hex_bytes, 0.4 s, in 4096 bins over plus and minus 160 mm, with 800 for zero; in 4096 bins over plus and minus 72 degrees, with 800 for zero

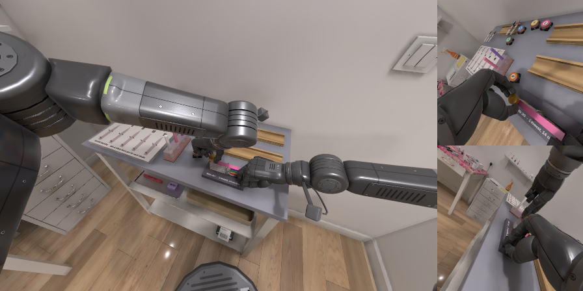R 86 416 242, -40 91 14, -85 -42 32, 0, tips 14 42 121, 24 48 125, 5 50 126, -10 42 58, -21 41 53. L -15 359 310, 0 100 1, 63 1 -77, 21, tips 15 -28 125, 24 -65 126, 6 -65 125, -10 -41 66, -21 -39 60. Base. Head -8 38. Camera 448, 1 71 71, 100 -2 0

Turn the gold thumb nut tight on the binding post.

801806801800800800FFF80783C7EF8037E97FC8007E67EB8018047DD7FE7FC7F37F37FA7F6800800800F4A8097D77EB7F780D7F88007FF7F68008027DB7FD8017E5800800800800800
